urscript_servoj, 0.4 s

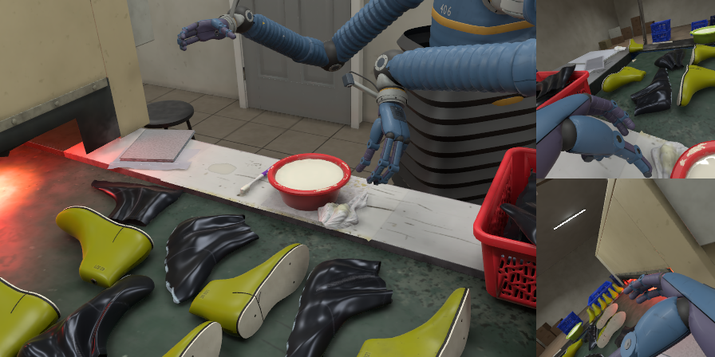R joints 32 37 -20 112 -107 34 -112, 749 -140 1048, 12 99 -6, 99 -12 3, 116, tips 15 -27 139, 23 111 142, 6 111 142, -11 111 137. L joints 101 74 -118 142 -139 109 -9, 498 436 872, 46 7 -89, 8 -100 -4, 51, tips 15 -9 144, 24 -74 142, 6 -74 142, -9 -31 70. Torso joints 332. Camera 887 1419 1452, -15 -86 -49, -97 21 -7
servoj([0.5634, 0.6529, -0.3485, 1.9569, -1.8728, 0.6002, -1.9539]) # right
rq_move(0) # right
set_thumb([0.015, -0.027, 0.139]) # right
set_index([0.023, 0.111, 0.142]) # right
set_middle([0.006, 0.111, 0.142]) # right
set_ring([-0.011, 0.111, 0.137]) # right
servoj([1.7642, 1.2981, -2.0517, 2.4817, -2.4260, 1.9027, -0.1551]) # left
rq_move(144) # left
set_thumb([0.015, -0.009, 0.144]) # left
set_index([0.024, -0.074, 0.142]) # left
set_middle([0.006, -0.074, 0.142]) # left
set_ring([-0.009, -0.031, 0.070]) # left
set_torso([0.332])

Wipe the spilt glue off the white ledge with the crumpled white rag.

servoj([1.7487, 1.2934, -2.0512, 2.4857, -2.4089, 1.9267, -0.1266]) # left
